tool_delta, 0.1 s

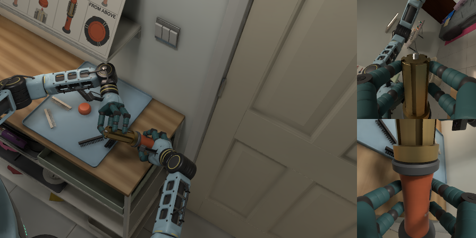R 43 1098 663, -43 58 69, 30 -63 72, 34, tips 18 -25 130, 19 25 130, -19 24 130, -19 -24 131. L -64 1025 647, 21 10 -97, -56 82 -4, 31, tips 19 22 130, 19 -25 131, -19 -24 131, -19 23 130. Base. Camera 1213, 11 81 57, 99 -13 0

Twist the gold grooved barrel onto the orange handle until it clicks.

R501501499500500500485t500531485i500454472m500455472r500545472 L503500500500500500485t500474488i500542476m500542476r500460477 B500500500
